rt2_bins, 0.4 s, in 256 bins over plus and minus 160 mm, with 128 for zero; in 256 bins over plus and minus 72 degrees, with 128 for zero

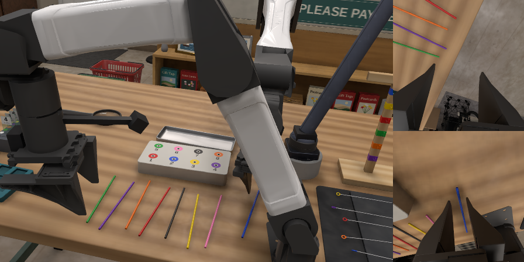R 109 127 19, 1 22 -97, -97 25 5, 26. L 398 296 109, -6 -3 -100, -7 100 -2, 75. Camera 218 740 466, 3 -88 -47, -100 -7 6

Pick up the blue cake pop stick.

0 128 129 124 129 128 128 165 128 128 128 128 128 128 0
